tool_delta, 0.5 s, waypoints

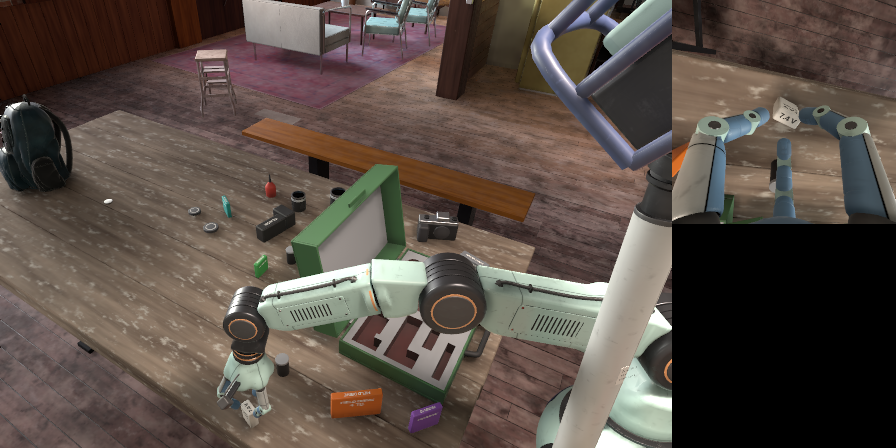R -168 844 504, -8 99 -7, -66 0 76, 39, tips 0 -27 147, 24 14 147, -24 14 146. Base. Camera 921, 1 60 80, 100 -1 0

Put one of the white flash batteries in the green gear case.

R500500528500500500501t500500500i500500500m500500500
